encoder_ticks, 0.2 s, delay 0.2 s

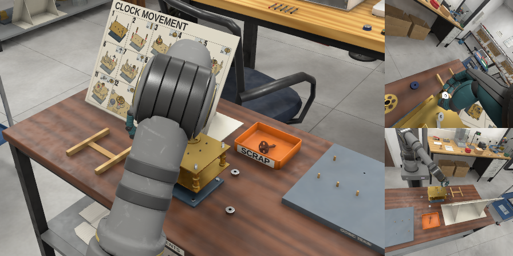R joints -1 29 32 92 25 56 -90, 411 290 120, 1 0 -100, -28 96 -1, 22, tips 13 22 105, 20 57 105, 6 57 105. Torso joints 531. Base. Camera -143 -296 702, 63 52 -57, 63 -78 -1
2036,2378,2414,3096,2331,2686,1019,22,13,22,105,20,57,105,6,57,105,531,0,0,2048

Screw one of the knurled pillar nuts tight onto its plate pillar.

1897,2651,2452,2674,2081,3166,668,18,13,26,105,20,55,105,5,55,105,531,0,0,2048
